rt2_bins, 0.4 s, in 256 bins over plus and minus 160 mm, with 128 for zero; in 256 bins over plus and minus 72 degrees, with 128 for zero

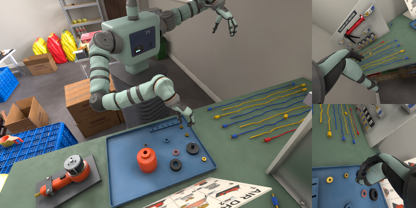R 555 -172 104, 0 0 -100, 96 28 0, 25, tips 13 21 104, 20 58 105, 5 58 105. L 455 235 362, 0 0 -100, -100 0 0, 81, tips 13 10 103, 18 -89 104, 3 -90 105. Base. Camera 846 -544 609, -61 47 -64, 67 73 -10

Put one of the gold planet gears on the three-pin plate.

0 128 129 84 128 129 133 177 128 128 128 128 128 128 128 128 128 128 128 128 128 128 128 0 128 128 128 128 128 128 128 128 128 128 128 128
